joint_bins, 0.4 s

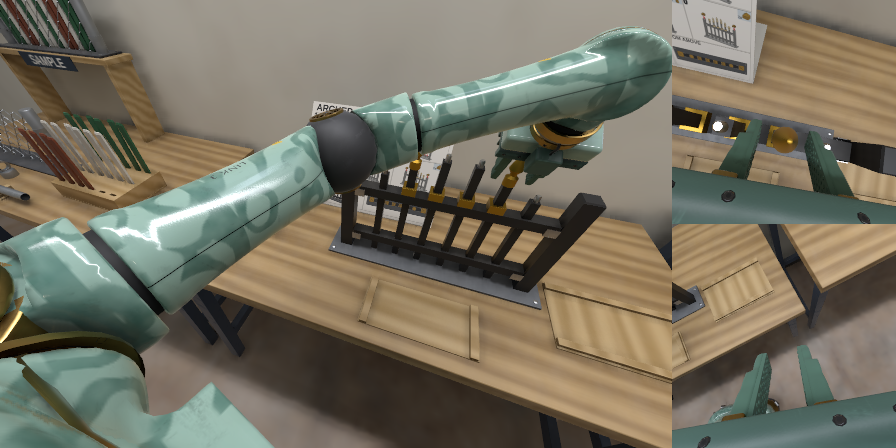R joints 127 96 -73 120 138 -123 -113, 408 -463 394, 50 0 -86, 0 -100 0, 28. L joints 102 -1 -69 58 90 -119 -74, 686 21 291, 47 13 -87, 27 -96 0, 45. Torso joints 233. Base. Head 35 44. Camera 180 47 551, 59 42 -69, 58 -82 0

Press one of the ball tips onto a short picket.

128 128 128 128 128 128 128 66 129 165 118 214 178 84 202 109 128 128 128 128 128 128
